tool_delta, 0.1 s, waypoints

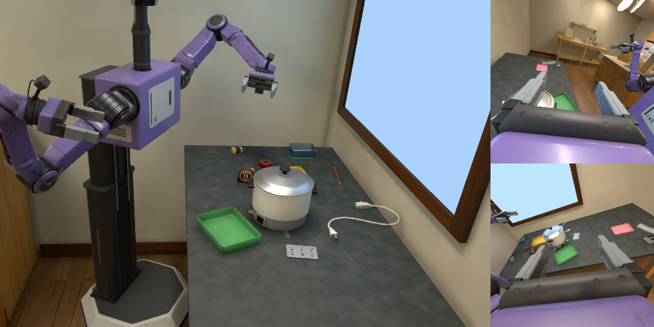R -335 420 999, 95 27 18, 15 11 -98, 94. L 81 452 1513, -15 10 -98, -99 -9 14, 94. Base. Camera 877, 3 44 90, 100 -8 0

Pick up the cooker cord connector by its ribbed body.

R500499499 L501501501500500500500 B567491345
